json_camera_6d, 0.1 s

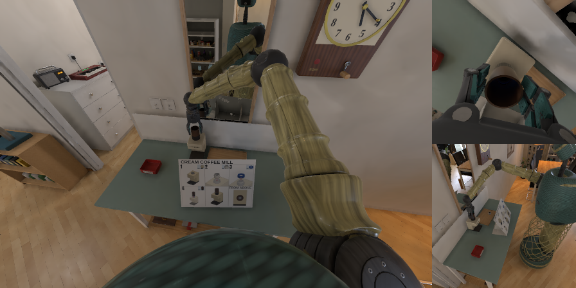R -145 -94 999, 0 71 70, 98 -15 15, 66. Base. Head -21 44. Camera 1628, 0 -72 -70
{"arm": {"position": [-0.145, -0.094, 0.999], "rotation": [-0.208, -0.684, 0.699, 0.978, -0.146, 0.149], "gripper": 0.066}, "base": [0.000, 0.000, 0.000], "head": [-0.372, 0.772]}

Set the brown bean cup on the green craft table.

{"arm": {"position": [-0.145, -0.094, 0.999], "rotation": [-0.194, -0.686, 0.701, 0.981, -0.135, 0.139], "gripper": 0.066}, "base": [0.000, 0.000, 0.000], "head": [-0.370, 0.771]}
